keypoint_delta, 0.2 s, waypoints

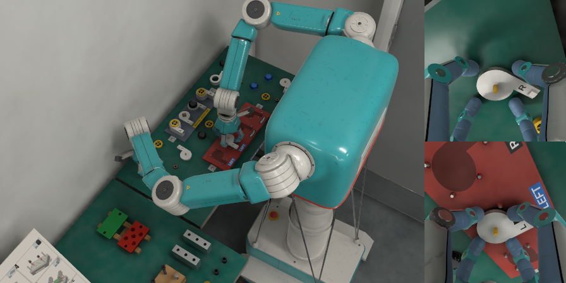R -33 1585 1086, 0 100 -1, -37 -1 -93, 39, tips 0 -25 123, 26 0 123, 0 27 123, -26 0 122. L -314 1602 994, 0 100 0, -95 0 31, 52, tips 0 33 123, 32 0 123, 0 -32 123, -32 0 123. Base. Camera 2415, -5 83 56, 100 6 0

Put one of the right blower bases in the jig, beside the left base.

R500504500498500496501500504t500502500i498500499m500498499r500500500 L500504500505499499496499502t500500500i500500500m500500500r500500500 B500500500
